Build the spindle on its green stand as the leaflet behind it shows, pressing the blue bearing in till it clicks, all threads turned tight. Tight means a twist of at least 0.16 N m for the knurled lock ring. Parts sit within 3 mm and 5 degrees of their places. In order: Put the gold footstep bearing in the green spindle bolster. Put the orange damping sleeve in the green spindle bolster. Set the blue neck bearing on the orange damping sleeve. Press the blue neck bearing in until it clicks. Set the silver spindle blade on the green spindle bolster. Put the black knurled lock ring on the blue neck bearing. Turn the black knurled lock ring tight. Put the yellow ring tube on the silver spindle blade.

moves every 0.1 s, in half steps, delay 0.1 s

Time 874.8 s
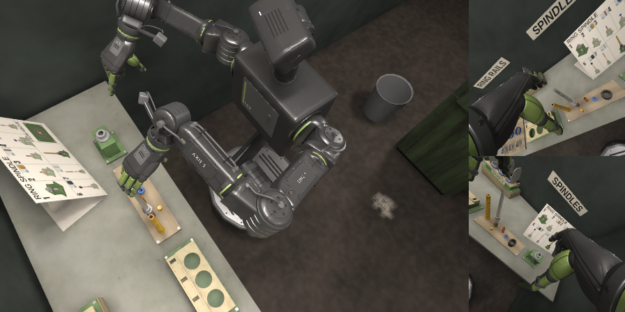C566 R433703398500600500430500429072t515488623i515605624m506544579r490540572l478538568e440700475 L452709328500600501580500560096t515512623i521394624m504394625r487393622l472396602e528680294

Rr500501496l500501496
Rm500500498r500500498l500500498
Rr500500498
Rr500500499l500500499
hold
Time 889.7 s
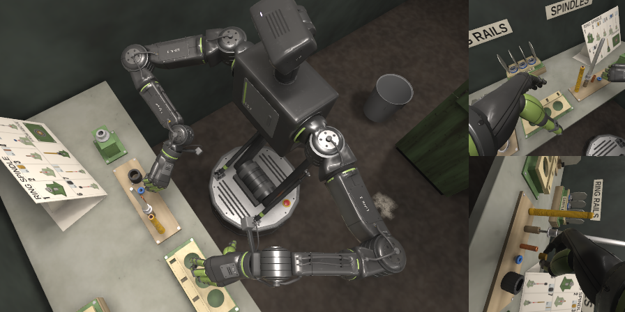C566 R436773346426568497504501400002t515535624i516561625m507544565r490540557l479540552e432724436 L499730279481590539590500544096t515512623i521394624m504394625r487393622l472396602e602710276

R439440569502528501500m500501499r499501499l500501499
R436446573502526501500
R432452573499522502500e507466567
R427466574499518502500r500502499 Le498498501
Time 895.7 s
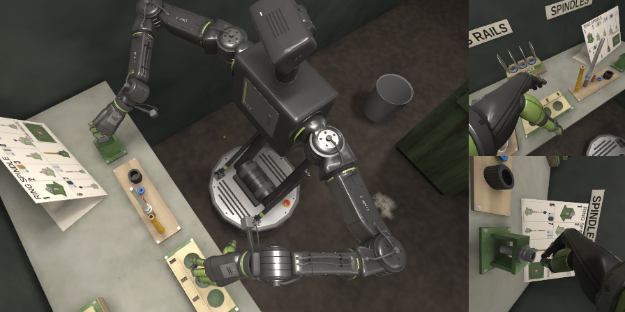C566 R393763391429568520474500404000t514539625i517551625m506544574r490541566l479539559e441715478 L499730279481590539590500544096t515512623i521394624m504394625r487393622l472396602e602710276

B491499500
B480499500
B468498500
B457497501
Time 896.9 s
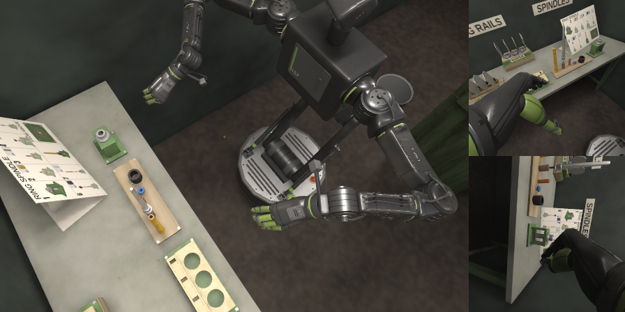C566 R437763427429568519474500403000t514539625i517551625m506544574r490541566l479539559e482715513 L543730316480590539590500544096t515512623i521394624m504394625r487393622l472396602e643710311

B459497500
B469498500
Ri500501500 B481499500
hold
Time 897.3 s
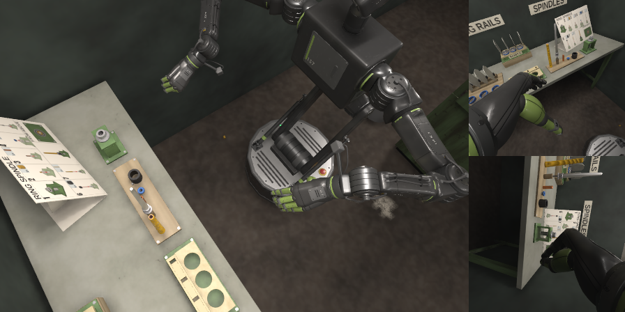C566 R450763438429568519474500403000t514539625i517551625m506544574r490541566l479539559e496715524 L556730327480590539590501544096t515512623i521394624m504394625r487393622l472396602e658710323

hold
Ri500502500
hold
hold
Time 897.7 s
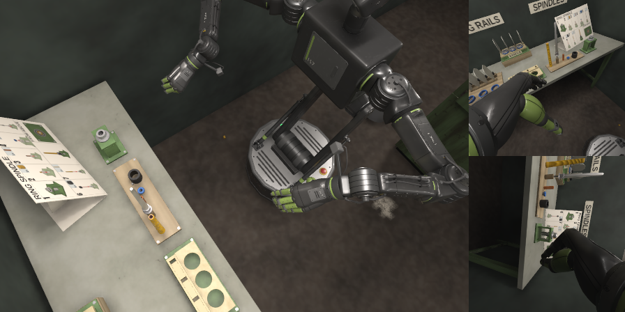C566 R449764438429568519474501403000t514539625i518550625m506544574r490541566l479539559e497715525 L555731326481590539590500544096t515512623i521394624m504394625r487393622l472396602e659710324

hold
hold
hold
hold
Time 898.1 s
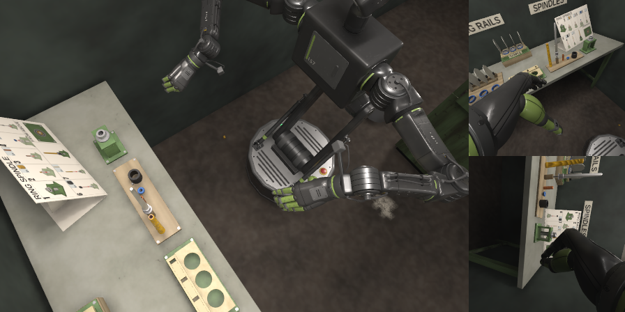C566 R450763438429568519474500403000t514539625i518550625m506544574r490541566l479539559e497715526 L556730327480590539590500544096t515512623i521394624m504394625r487393622l472396602e659710324

hold
hold
hold
R503498499
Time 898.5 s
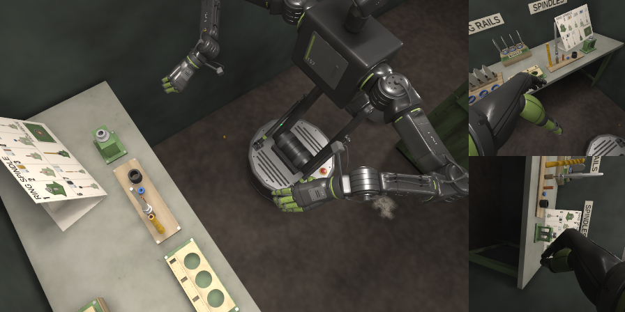C566 R449764438429568519474501403000t514539625i518550625m506544574r490541566l479539559e497715525 L556730326481590539590500544096t515512623i521394624m504394625r487393622l472396602e659710324

R504502493498500499500
R504506487494500498500
R508508481492500498500e497518491
R511512478492498498500
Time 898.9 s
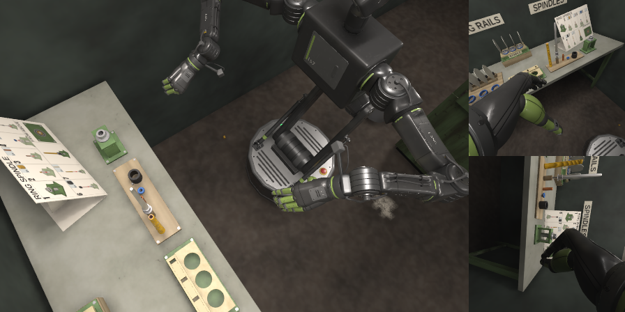C566 R450765436430569518474498403000t514539625i518550625m506544574r490541566l479539559e497715524 L556730326480590539590500544096t515512623i521394624m504394625r487393622l472396602e659710324

R512516474491498495500
R514518469487500494500e494526479
R518522464485500493500e496540478
R520526462483502493500e498542480
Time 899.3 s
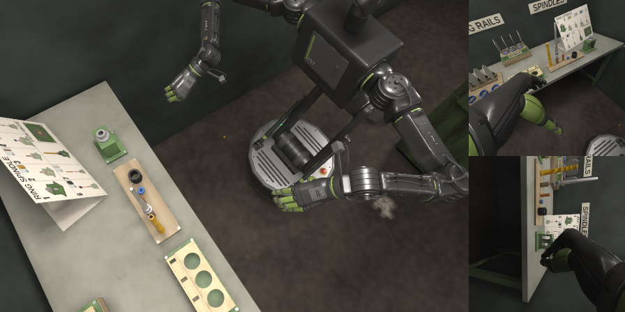C566 R452768430432572513475493404000t514539625i518551625m506544574r490541566l479539559e496720521 L556730327480590539590500544096t515512623i521394624m504394625r487393622l472396602e659710324

R523528459482502490500e499544477
R526532458481502488500e503550478
R528536458479504485500e507556477
R531540461478506485500e513560479
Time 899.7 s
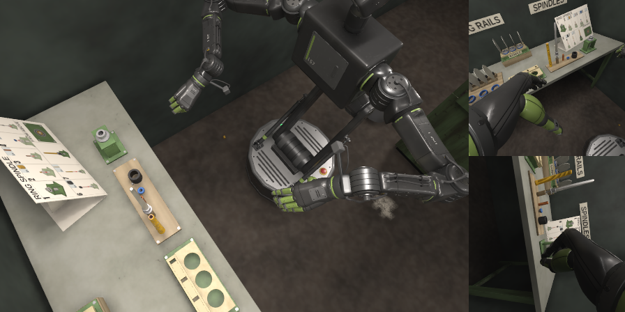C566 R457776419438579503472481406000t514539625i518551625m506544574r490541566l479539559e495730516 L556730326480590539590500544096t515512623i521394624m504394625r487393622l472396602e659710324

R532542464476508482500e519566481
R532544470475512480500e526570485
R532550476475514480500e533572487
R531554482474518477500e541574490
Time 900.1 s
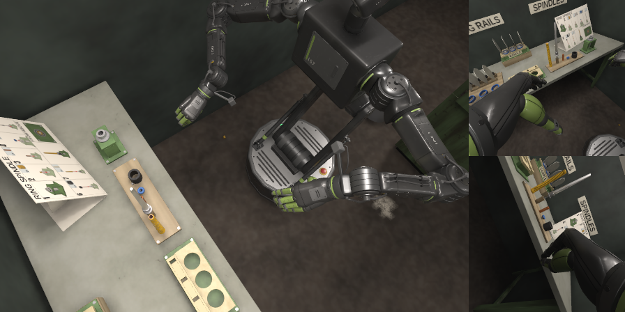C566 R465787411450586492461469413000t514539625i518551625m506544574r490541566l479539559e499744512 L556730326480590539590500544096t515512623i521394624m504394625r487393622l472396602e659710324

R530556490474520475500e550576494
R527562500477524474500i500501500e559574499
R526566512477528474500e566570504
R524572524479530475500e575568508
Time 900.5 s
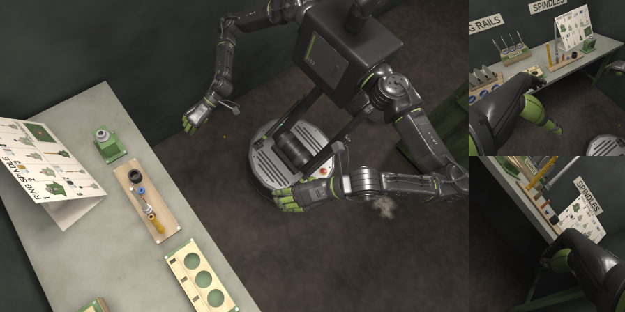C566 R471801408464592482441463428000t514539625i518550625m506544574r490541566l479539559e510761511 L556730326480590539590500544096t515512623i521394624m504394625r487393622l472396602e659710324

R524578537481532473500e582564513
R525580549483536474500e588556514
R525584562487538475500e593548518
R527588575491540476500e596538521
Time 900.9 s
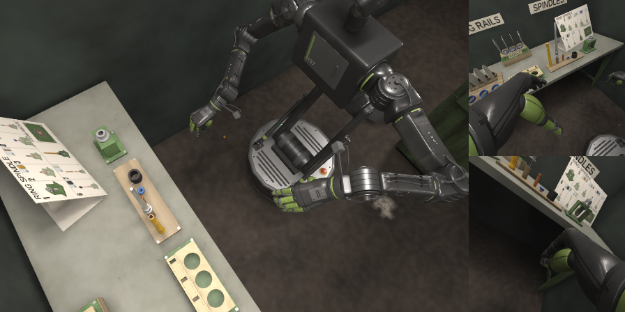C566 R477818417477594476419468451000t514539625i518550625m506544574r490541566l479539559e528774513 L556730326480590539590500544096t515512623i521394624m504394625r487393622l472396602e659710324

R531590589494542477500e598530522
R536590601496542478500e599522524
R542588609500540481500e599514524
R546582615503538482500e595504523
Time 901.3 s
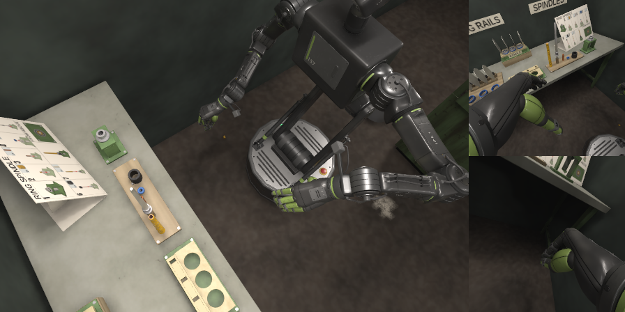C566 R485838437487596477404482480000t514539625i518550625m506544574r490541566l479539559e549781518 L556730326480590539590500544096t515512623i521394624m504394625r487393622l472396602e659710324

R551576620505538483500e592498522
R554570623509538486500
R558562623510534488500
R562552619510532488500
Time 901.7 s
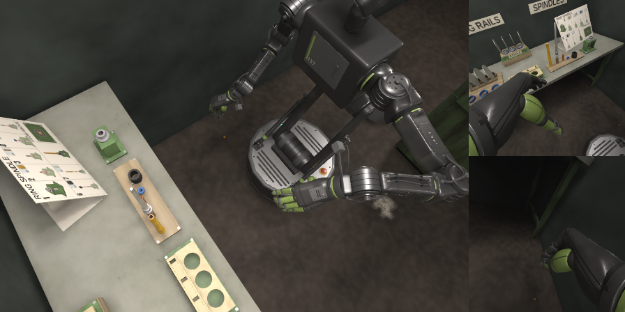C566 R497855463492598484401494508000t514539625i518550625m506544574r490541566l479539559e569781524 L556730326480590539590500544096t515512623i521394624m504394625r487393622l472396602e659710324

R561542615511528491500
R557534606511524493500
R554528596511522493500
R551520585511520493500i499502500
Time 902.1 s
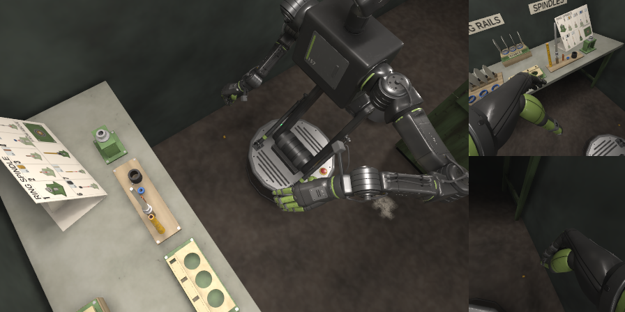C566 R511864488496600492404499528000t514539625i518550625m506544574r490541566l479539559e584776528 L556730327480590539590500544096t515512623i521394624m504394625r487393622l472396602e659710324

R545514572510516495500
R534510559509512497500i500502500
R524506543507510498500
R517504526
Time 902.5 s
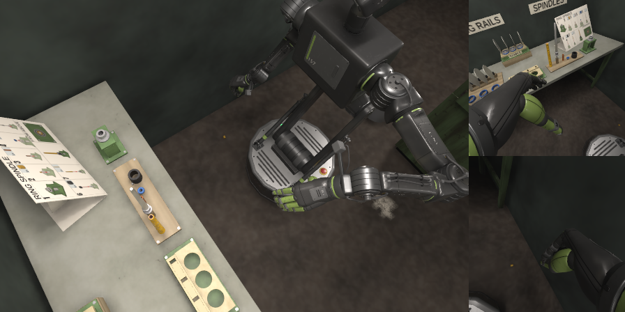C566 R520867503499600499408500538000t514539625i517550625m506544574r490541566l479539559e592772530 L556730327480590539590500544096t515512623i521394624m504394625r487393622l472396602e659710324

R508502515503502499500
hold
hold
hold
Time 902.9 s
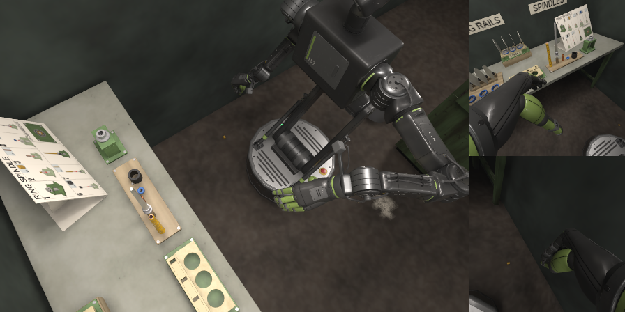C566 R522867506500600500408500540000t514539625i518550625m506544574r490541566l479539559e594771530 L556730327480590539590500544096t515512623i521394624m504394625r487393622l472396602e659710324

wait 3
R499500497
hold
R498502499
hold
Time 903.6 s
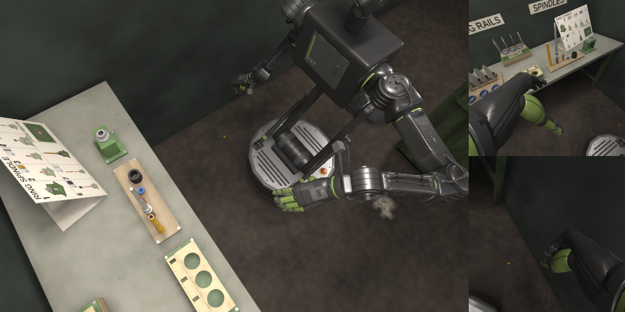C566 R522867505500600500408500540000t514539625i518550625m506544574r490541566l479539559e594771530 L556730327480590539590500544096t515512623i521394624m504394625r487393622l472396602e659710324

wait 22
Ri500501500
hold
R500504500 L497502501
R500510500e504512495 L497510501e500510500
R498518499e505520497 L498518499e500520500
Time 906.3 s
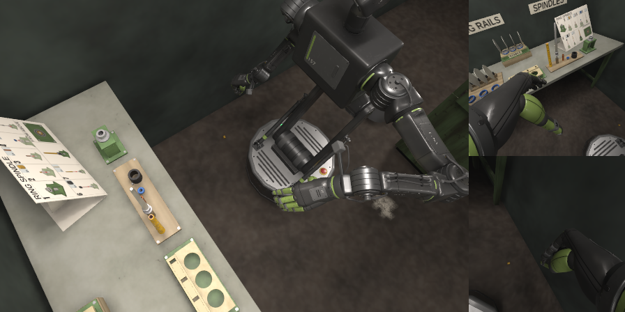C566 R522868505500600500408500540000t514539625i518550625m506544574r490541566l479539559e594771529 L556730327480590539590500544096t515512623i521394624m504394625r487393622l472396602e659710324

R498524499e502526501 L500524500e500528500
R500528500e501530503 L499528502e500532500
R500534500e501536503 L497534501e500536500
R499542502e500542500 L497540501e500542500
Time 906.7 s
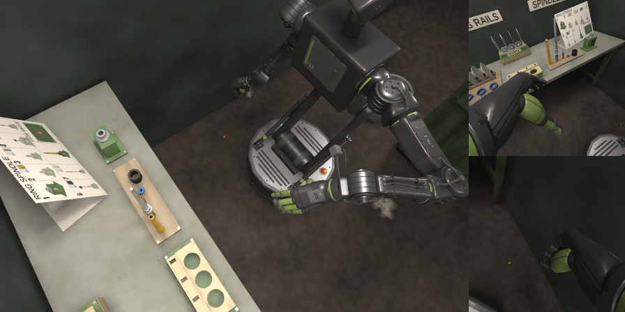C566 R522874505500600500408500540000t514539625i518550625m506544574r490541566l479539559e594777529 L556737327480590539590500544096t515512623i521394624m504394625r487393622l472396602e659716324

R499548502e499544497 L497546501e502544501
R498552499e498546493 L497552501e504544501
R498546499i500502500e499544496 L498546499e502542501
R500542500e501542498 L498542499e500542500
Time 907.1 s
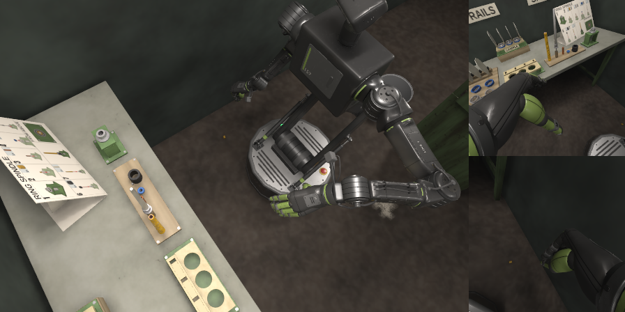C566 R521885505500600500408500540000t514539625i518550625m506544574r490541566l479539559e594787528 L556748327480590539590500544096t515512623i521394624m504394625r487393622l472396602e659725324

R500538500e500540500 L498538499e500540500
R500540500e500540500 L497538501e500538500
R497540501e500540500 L497538501e500540500
R497538501e499540502 L498538499e500540500
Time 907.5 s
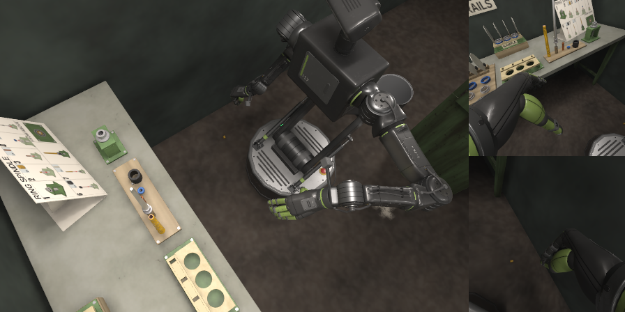C566 R522894505500600500408500540000t514539625i518550625m506544574r490541566l479539559e594796528 L556756327480590539590500544096t515512623i521394624m504394625r487393622l472396602e659734324

R500538500e499540502 L498540499e500540500
R500542500e500540500 L498540499e500542500
R498542499e501540498 L497540501e500542500
R498538499e500540500 L497538501e500538500
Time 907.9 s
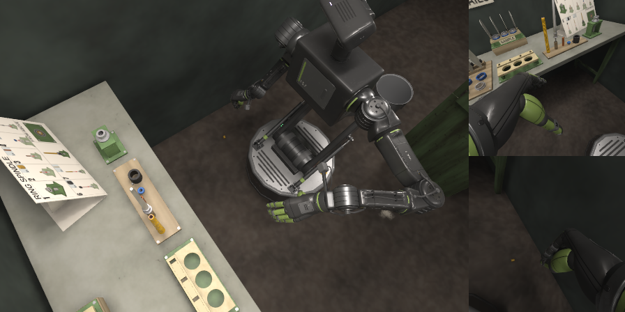C566 R522903505500600500408500540000t514539625i518550625m506544574r490541566l479539559e594805528 L556766327480590539590500544096t515512623i521394624m504394625r487393622l472396602e659743324

R500536500e501538503 L496538501e500538500
R500538500e501538503 L496538499e500540500
R498542499e501540498 L498540499e500540500
R498542499e501540498 L498542499e500540500
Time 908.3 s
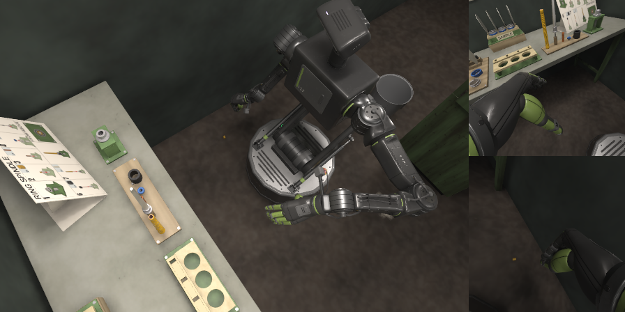C566 R522911505500600500408500540000t514539625i518550625m506544574r490541566l479539559e594813528 L556774327480590539590501544096t515512623i521394624m504394625r487393622l472396602e659752324

R500538500e500540500 L498540499e500540500
R500538500e501538503 L498538499e500540500
R497538501e499540502 L497538501e500540500
R497538501e499540502 L496536501e498540499
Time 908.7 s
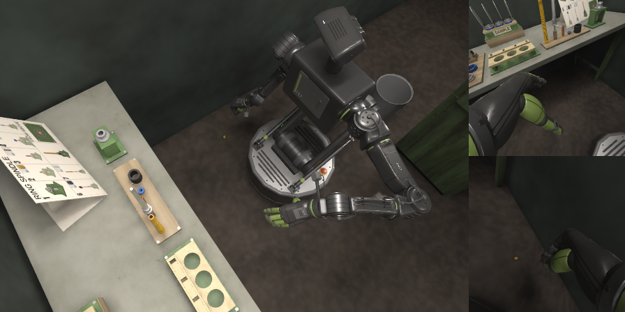C566 R522920505500600500408500540000t514539625i518550625m506544574r490541566l479539559e594822528 L556783327480590539590500544096t515512623i521394624m504394625r487393622l472396602e659761324

R500542500e500542500 L496540501e500542500
R500542500e502542501 L498540499e500542500
R498542499e500542500 L498542499e502544501
R500542500e501542498 L498544499e502542501
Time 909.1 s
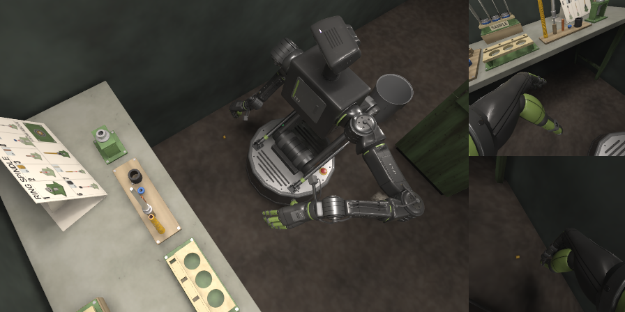C566 R521929505500600500408500540000t514539625i518550625m506544574r490541566l479539559e594831528 L556792327480590539590500544096t515512623i521394624m504394625r487393622l472396602e659770324

R500540500e500540500 L498542499e502540501
R500540500e500540500 L498538499e502540501
R498540499e500540500 L498540499e500540500
R498540499e500542500 L497540501e500540500
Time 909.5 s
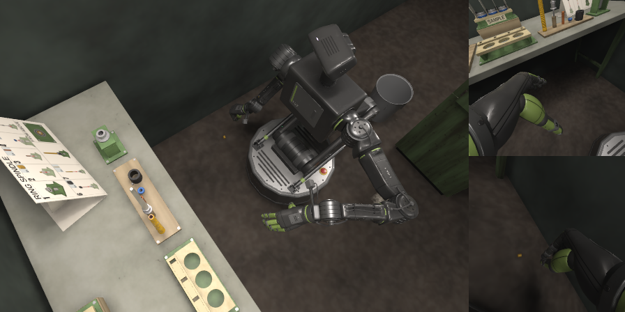C566 R522938505500600500408500540000t514539625i518550625m506544574r490541566l479539559e594840528 L556801327480590539590500544096t515512623i521394624m504394625r487393622l472396602e659779324

R500540500e501540503 L497538501e500542500
R500542500e500540500 L497540501e500542500
R500538500e500540500 L498540499e500540500
R498540499e500540500 L498540499e502540501
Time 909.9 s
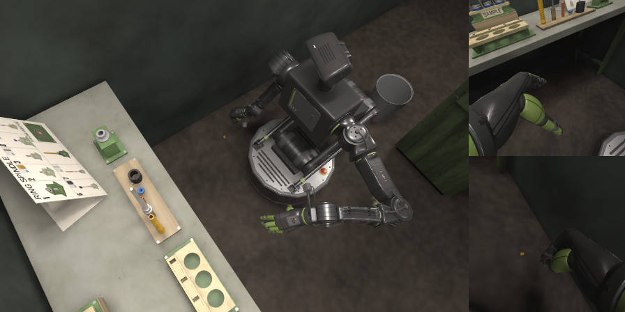C566 R522948505500600500408500540000t514539625i518550625m506544574r490541566l479539559e594850528 L556810327480590539590500544096t515512623i521394624m504394625r487393622l472396602e659788324

R499540502e500540500 L498538499e502540501
R500540500e500540500 L498540499e502540501
R500538500e502540501 L498538499e500540500
R498538499e501540503 L498538499e500540500
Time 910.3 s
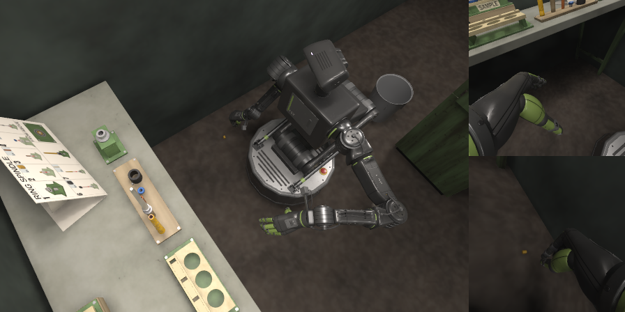C566 R522955505500600500408500540000t514539625i518550625m506544574r490541566l479539559e594858528 L556818327480590539590500544096t515512623i521394624m504394625r487393622l472396602e659797324

R500534500e503538505 L497534501e498540499
R500526500e502532507 L497528501e498536499
R500520500e501524503 L498520499e500526500
R500514500e500514500 L498512499e500514500
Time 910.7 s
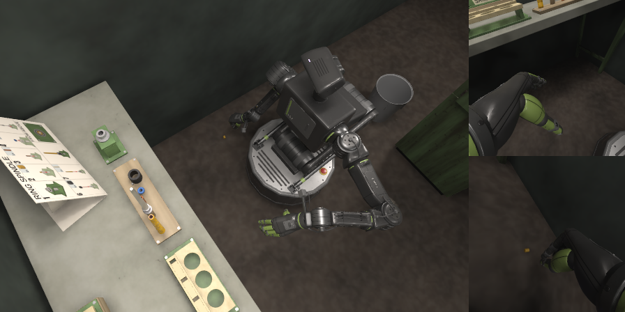C566 R522963505500600500408500540000t514539625i518550625m506544574r490541566l479539559e594867529 L556826327480590539590500544096t515512623i521394624m504394625r487393622l472396602e659805324

R498508499e501508498 L497506501e502506501
hold
hold
hold
R500502500 L498502499
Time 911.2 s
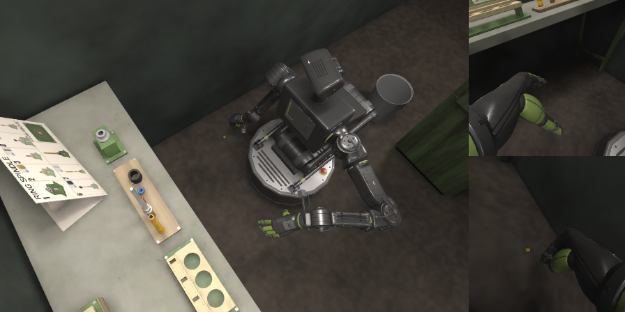C566 R521964505500600500408500540000t514539625i518551625m506544574r490541566l479539559e594869529 L556827327480590539590500544096t515512623i521394624m504394625r487393622l472396602e659807324

Ri499501500
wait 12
Ri500502500
hold
hold
hold
hold
hold
hold
hold
hold
hold
hold
hold
R490512497509490499500
R483526495520480496500t501499499i500505501
R479532494525476495500t501492500i499513502
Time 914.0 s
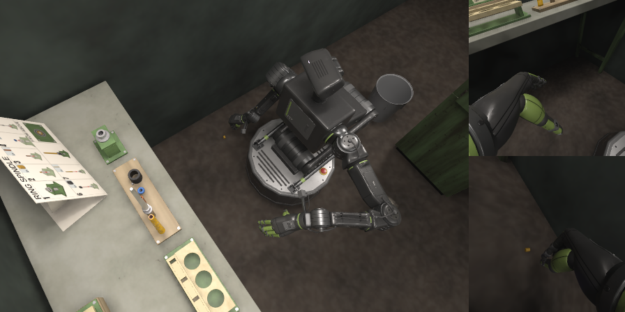C566 R521966505500600503407499537000t514539625i517550625m506544574r490541566l479539559e593870529 L556827327480590539590500544096t515512623i521394624m504394625r487393622l472396602e659807324

R478532495524476497500t500486499i498519501
R478530495524474497500t500487500i498521501
R481530494524474497500i499510498
R481532494524476497500
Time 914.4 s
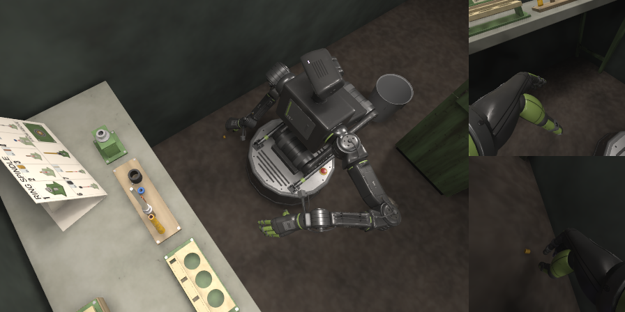C566 R517972505501598519402497522010t515529624i516564627m506544574r490541566l479539559e585875525 L556827327480590539590500544096t515512623i521394624m504394625r487393622l472396602e659807324

R481534494524476497500
R481534494525476495500t500501500i499500500
R481534494523476494500t500501500
R481544494520478498500
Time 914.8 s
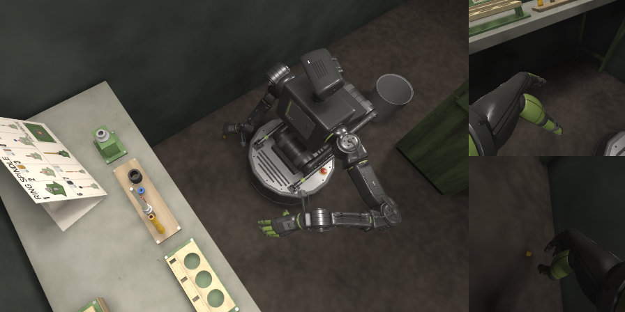C566 R512979505498592540400498500018t515524624i515570626m506544574r490541566l479539559e578879519 L556827327480590539590500544096t515512623i521394624m504394625r487393622l472396602e659807324

R481554494515482498500
R487550494
R495540496503498499500
R500524500
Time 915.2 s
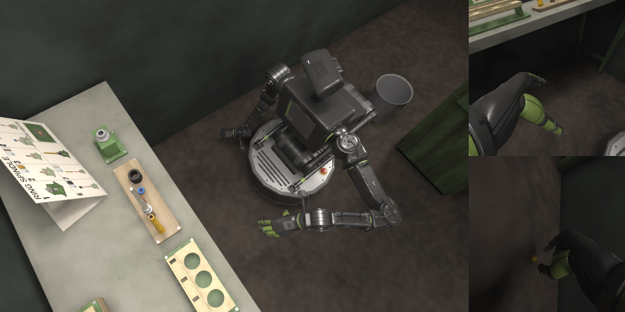C566 R507990504494587549401500488017t515525624i515570626m506544574r490541566l479539559e569884510 L556827327480590539590500544096t515512623i521394624m504394625r487393622l472396602e659807324

hold
R500500500
hold
hold
hold
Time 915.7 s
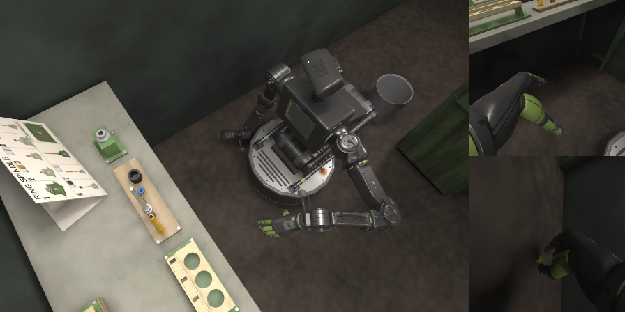C566 R507992504494587550401500488017t515525624i515570626m506544574r490541566l479539559e566885506 L556827327480590539590500544096t515512623i521394624m504394625r487393622l472396602e659807324

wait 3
R501508503500488500500
R503514505500476500500
R501516504498478499500
R499516502498486499500
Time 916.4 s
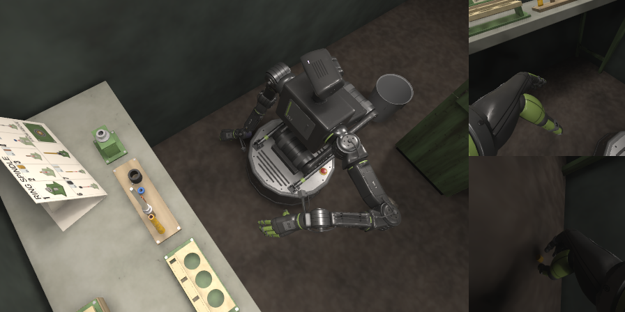C566 R507994505489586549402500479017t515525624i515570626m506544574r490541566l479539559e565884507 L556827327480590539590500544096t515512623i521394624m504394625r487393622l472396602e659807324

R500516500
R502514501
R501508498
hold
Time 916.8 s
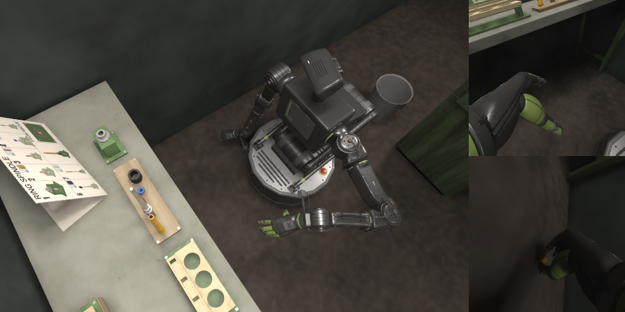C566 R507997505486587548404500473017t515525624i515570626m506544574r490541566l479539559e562885505 L556827327480590539590500544096t515512623i521394624m504394625r487393622l472396602e659807324

hold
hold
hold
R497502503503506499500
R496504505503510499500
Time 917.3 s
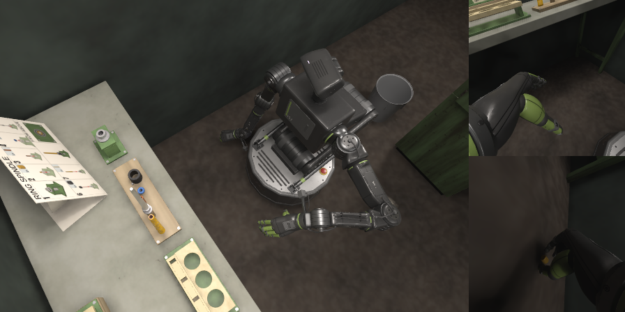C566 R507998505487587548404500473017t515525624i515570626m506544574r490541566l479539559e561885504 L556827327480590539590500544096t515512623i521394624m504394625r487393622l472396602e659807324

hold
R502500501500502500500
Rt500505500i500494500
hold
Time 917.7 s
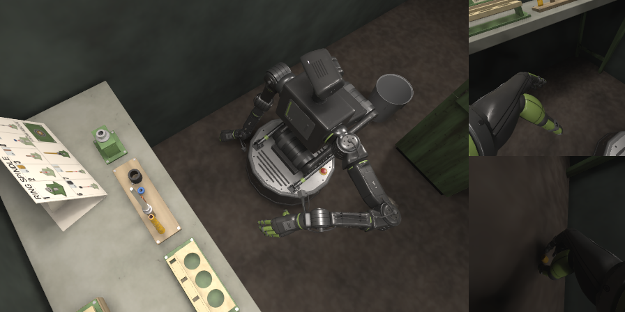C566 R507998506489586549403500478017t515525624i515570626m506544574r490541566l479539559e560885502 L556827327480590539590500544096t515512623i521394624m504394625r487393622l472396602e659807324

Rt500505500i500494500
Rt500504500i501494500
Rt500504500i501494500
Rt500504500i501494500
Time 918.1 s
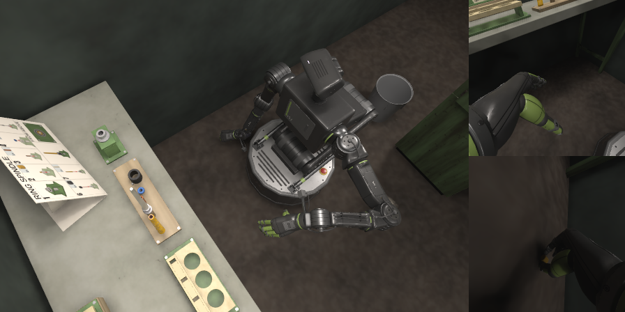C566 R507998506489586549402500478008t515531624i515563626m506544574r490541566l479539559e560885502 L556827327480590539590500544096t515512623i521394624m504394625r487393622l472396602e659807324

Rt500505500i500494500
Rt500503499i500495498
Rt501508497i501491496m500500498r500500498l500500498
Rt502513495i503486494m500500497r500500497
